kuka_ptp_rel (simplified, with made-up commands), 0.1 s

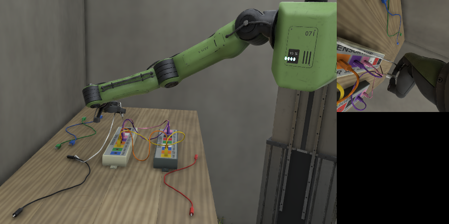R joints 12 57 40 -108 29, 131 -686 152, -89 31 -34, -25 -94 -22, 1, tips 18 35 106, 18 56 108, 7 45 62, -10 43 56. Torso joints 822. Base. Camera 1104 293 543, -77 -58 -27, -62 79 4

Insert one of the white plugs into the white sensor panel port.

PTP_REL {A1 -0.29, A2 -0.36, A3 -0.22, A4 1.04, A5 0.03}
GRIP(0.0)
SET_thumb({thumb_x -0.7, thumb_y -2.5, thumb_z 1.6})
SET_index({index_x -0.5, index_y 2.5, index_z 1.6})
